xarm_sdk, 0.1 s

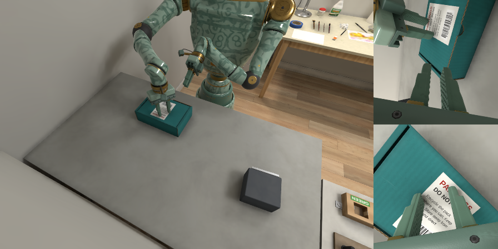R 602 -96 88, 13 11 -98, 81 -59 4, 36. L 441 -57 143, 86 -3 -50, -50 2 -86, 15. Base. Camera 1048 219 707, -55 -25 -80, -41 91 0
right.set_servo_cartesian([602.1, -96.1, 87.6, 177.6, -9.7, 54.4])
right.set_gripper_position(277)
left.set_servo_cartesian([441.0, -57.2, 142.6, -120.2, 0.0, -92.3])
left.set_gripper_position(116)
base.move(0.0, 0.0, 0.0)

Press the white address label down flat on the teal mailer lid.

right.set_servo_cartesian([600.9, -114.0, 94.0, 177.6, -9.8, 54.4])
left.set_servo_cartesian([434.8, -41.6, 155.0, -119.9, 0.2, -91.9])
